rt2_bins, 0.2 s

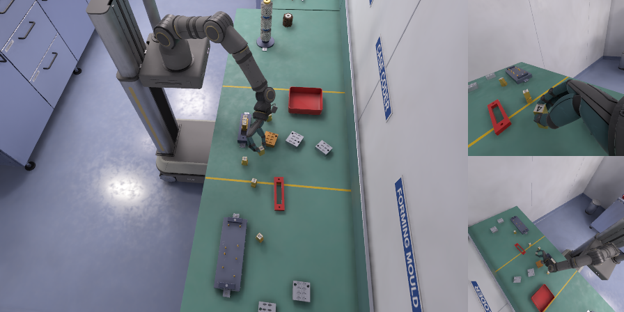R 464 -398 76, 44 -70 -57, -87 -50 -6, 13, tips 12 26 105, 21 50 106, 5 52 105. Base. Camera 485 -1024 1142, -10 48 -87, 99 10 -6

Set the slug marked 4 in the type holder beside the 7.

0 112 151 133 131 124 97 254 128 128 128 128 128 128 128 128 128 128 128 128
